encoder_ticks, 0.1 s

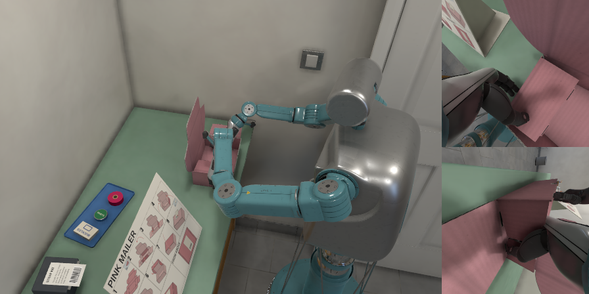R joints 44 26 -34 70 77 -55 -119, 625 -164 840, 74 13 -67, -29 95 -13, 0, tips 15 38 123, 21 50 125, 3 49 124. L joints 75 12 -77 79 64 -98 155, 505 29 883, 1 -52 -86, 1 -86 52, 51, tips 13 -11 124, 21 -77 126, 4 -77 125. Torso joints 310. Base. Camera 19 1036 2085, 32 -66 -68, -90 -44 1
2554,2340,1666,2844,2922,1424,690,0,15,38,123,21,50,125,3,49,124,2897,2188,1168,2950,2781,931,3808,51,13,-11,124,21,-77,126,4,-77,125,310,0,0,2048

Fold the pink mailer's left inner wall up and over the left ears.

2550,2334,1667,2829,2927,1432,666,0,15,76,100,18,26,111,4,43,121,2924,2079,1111,2827,2752,859,3818,36,18,-19,125,21,-77,126,4,-77,126,309,0,0,2048
